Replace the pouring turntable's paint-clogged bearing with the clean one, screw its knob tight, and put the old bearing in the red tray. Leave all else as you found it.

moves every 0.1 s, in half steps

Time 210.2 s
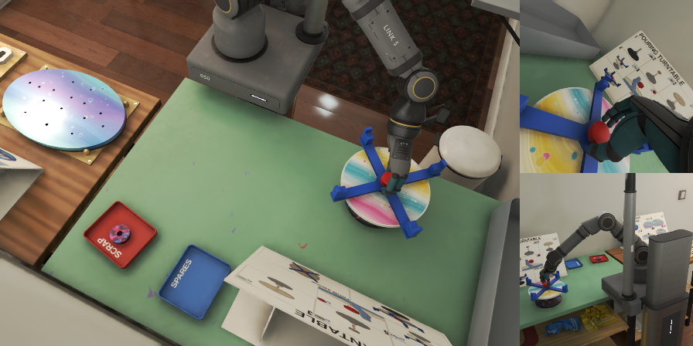C561 R576683348499600500491500400042t513511604i517567605m503565605e523595415

R498502501502374499500t500499500
R497502502503374501500t500501501m501501501
R498502501503376501500
R499500498502378499500
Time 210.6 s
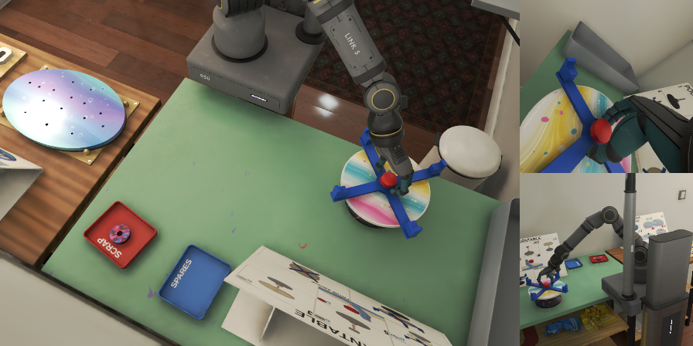C561 R576684349498600501561502421044t513510605i518567605m503567605e508592408

R501496494501378497500t500501500
R500488493501376494500
R499486491503376493500
R496490493503374493500
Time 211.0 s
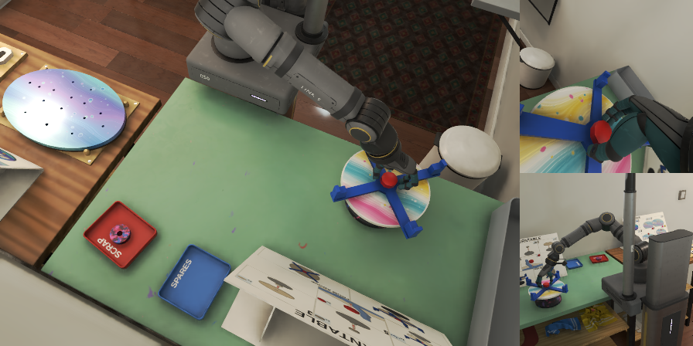C561 R576684348497600499598502482043t513511605i518567605m504567606e487613389

R495496496502374496500
R497500499503378498500
R498500501503388498500
R499500503503400501500
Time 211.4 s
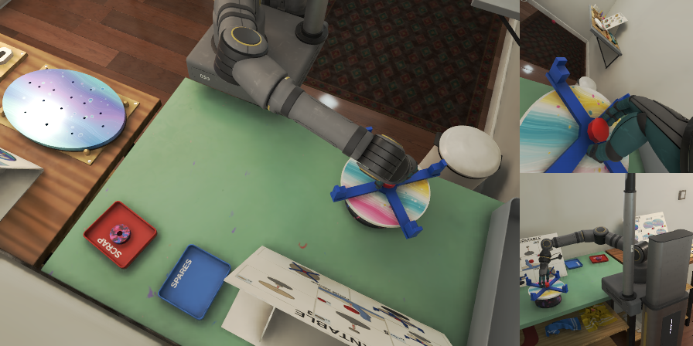C561 R576683347500600499586501551043t513511605i518567605m504567606e497631384

R498500504503420501500
R497500507501452502500
hold
hold
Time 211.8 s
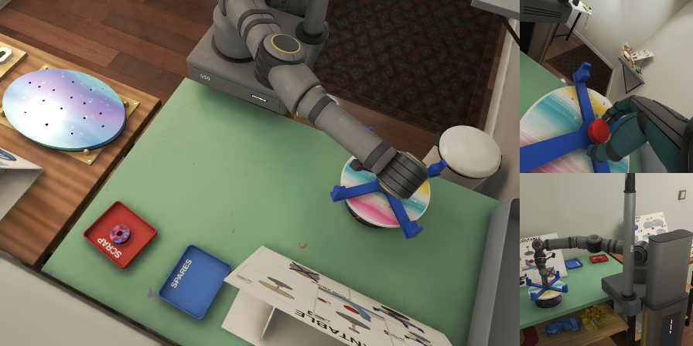C561 R576683348500600499562500578043t513511605i518567605m504567606e513636386

hold
hold
Rt500505500i500495500m500494500
R497500499502500499500t500511500i500490500
